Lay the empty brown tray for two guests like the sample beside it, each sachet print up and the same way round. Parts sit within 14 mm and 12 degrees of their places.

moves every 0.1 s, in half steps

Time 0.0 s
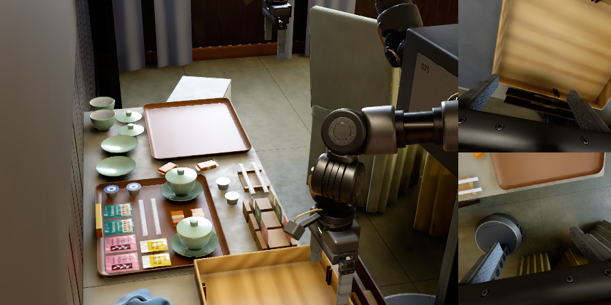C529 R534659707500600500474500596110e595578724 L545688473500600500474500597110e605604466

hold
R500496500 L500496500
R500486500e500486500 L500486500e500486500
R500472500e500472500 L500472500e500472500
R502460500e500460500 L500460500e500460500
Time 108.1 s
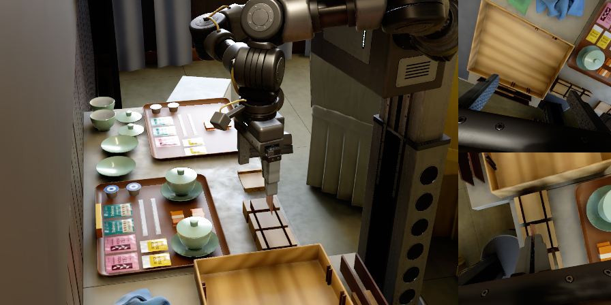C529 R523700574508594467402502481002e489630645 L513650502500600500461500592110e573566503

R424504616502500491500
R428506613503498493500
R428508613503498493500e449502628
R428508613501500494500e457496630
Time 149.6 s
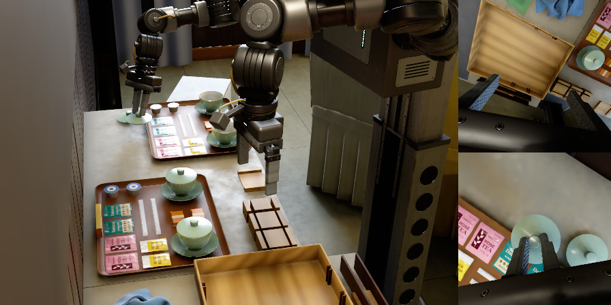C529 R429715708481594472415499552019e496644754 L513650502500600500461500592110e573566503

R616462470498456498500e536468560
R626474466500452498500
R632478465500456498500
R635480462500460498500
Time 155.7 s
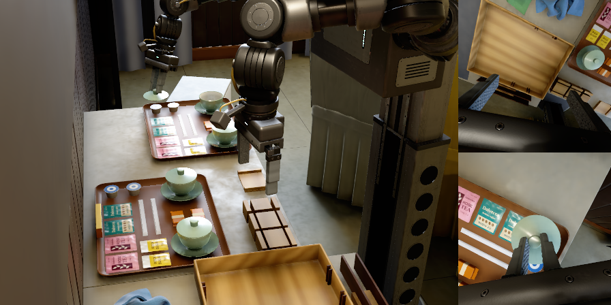C529 R441710740478594474422499563019e510628774 L513650502500600500461500592110e573566503

R637474525500466498500
R637476525498466498500
R635478525498466498500
R624486521498468500500
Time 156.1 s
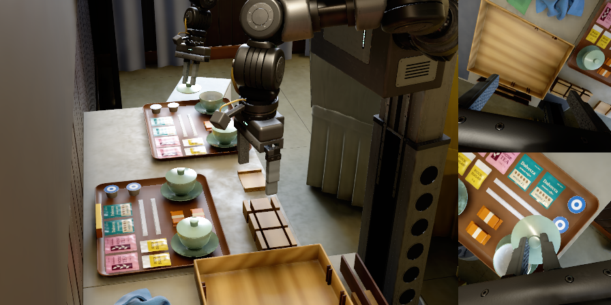C529 R469706745485594469409500543019e521601784 L513650502500600500461500592110e573566503

R607498519500472500500
R582522513500482498500
R556540506
R529542501
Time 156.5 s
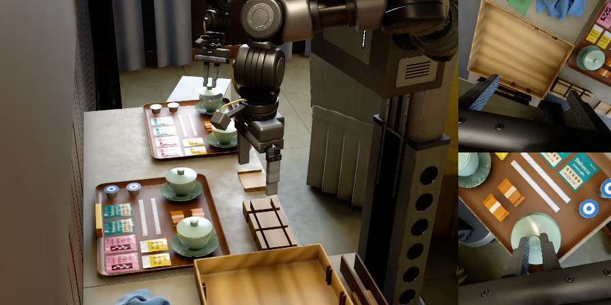C529 R483709746489594468405500533019e523592784 L513650502500600500461500592110e573566503

R511532502500500500517
R500516502
hold
hold
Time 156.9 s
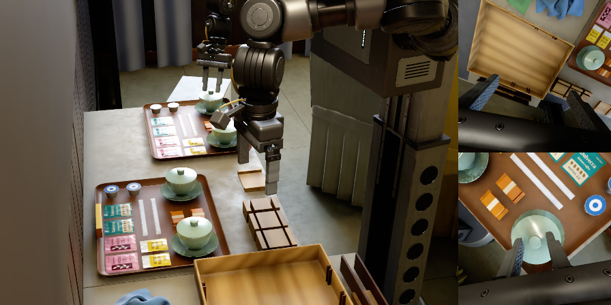C529 R484714746489594468405500533036e523595784 L513650502500600500461500592110e573566503

R500500500
hold
hold
hold
R503476506500500500540
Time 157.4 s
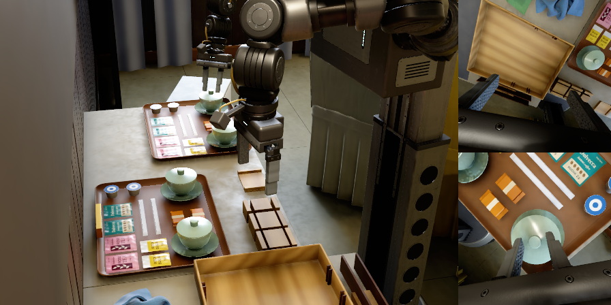C529 R484714746489594468405500533036e523596784 L513650502500600500461500592110e573566503

R511450514500500500540
R527428525500500500540e526418495
R545420534500500500540
R563424545500500500540
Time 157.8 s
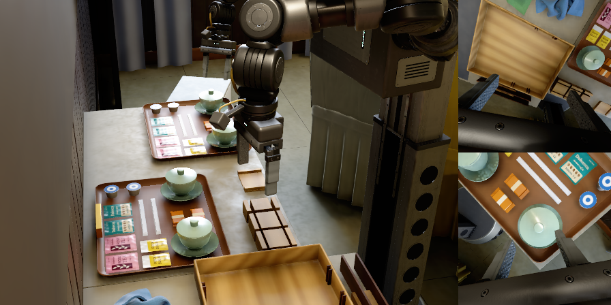C529 R489701751489594468405500533071e528581783 L513650502500600500461500592110e573566503

R577434551500500500538
R579444550
R574452547
R558464536
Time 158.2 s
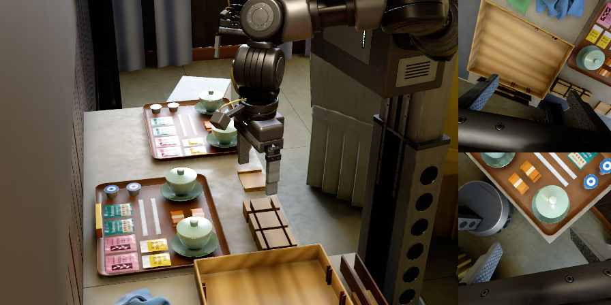C529 R505689761489594468405500533109e536564780 L513650502500600500461500592110e573566503

R542474527
R521486512
hold
hold
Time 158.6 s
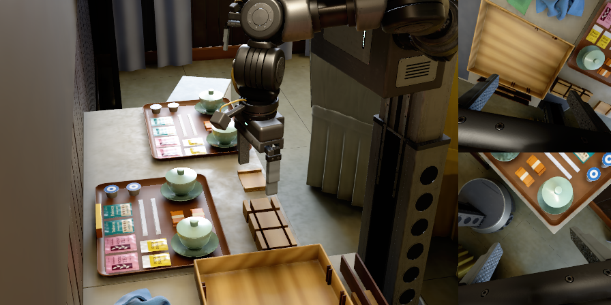C529 R511685764489594468405500533109e540559778 L513650502500600500461500592110e573566503

hold
hold
hold
R500500500
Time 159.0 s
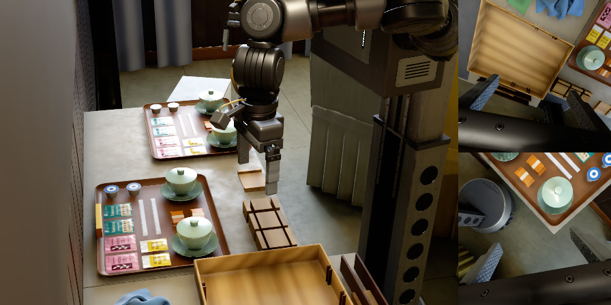C529 R511685764489594468405500533109e540560778 L513650502500600500461500592110e573566503

hold
hold
hold
hold
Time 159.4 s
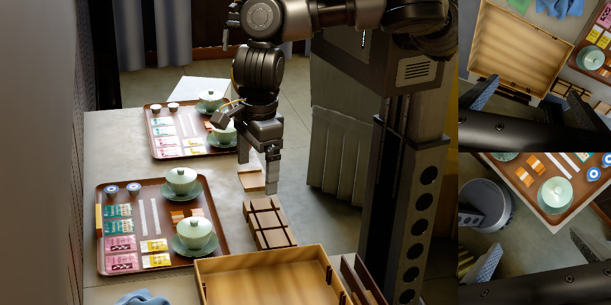C529 R510686764489594468405500533109e540560778 L513650502500600500461500592110e573566503

done
